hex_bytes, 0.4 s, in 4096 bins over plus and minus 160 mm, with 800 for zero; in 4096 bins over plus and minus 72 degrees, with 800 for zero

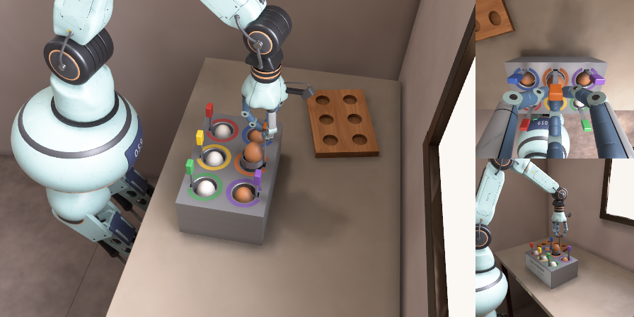R 51 842 836, -1 100 1, -66 0 -75, 11, tips 0 -17 146, 16 11 146, -4 3 145. Base. Camera 1088, 0 75 66, 100 1 0

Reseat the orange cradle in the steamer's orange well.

7E8815805801801815FFF800800800800800800800800800800800800
